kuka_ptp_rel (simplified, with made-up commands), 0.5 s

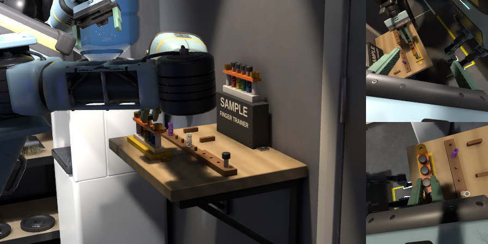R joints 123 45 -91 126 -79 53 -14, 397 -39 87, -1 62 -79, 100 4 1, 16. L joints 95 63 -28 123 -43 86 -61, 340 197 260, -16 -77 -61, -80 47 -38, 110. Torso joints 380. Camera -46 -1386 443, 35 90 -25, 93 -37 -2

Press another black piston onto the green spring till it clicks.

R: PTP_REL {A1 0.86, A2 0.03, A3 0.85, A4 0.26, A5 0.95, A6 0.75, A7 0.56}
R: GRIP(27.3)
L: PTP_REL {A1 0.07, A2 0.11, A3 0.13, A4 0.23, A5 0.13, A6 -0.08, A7 0.16}
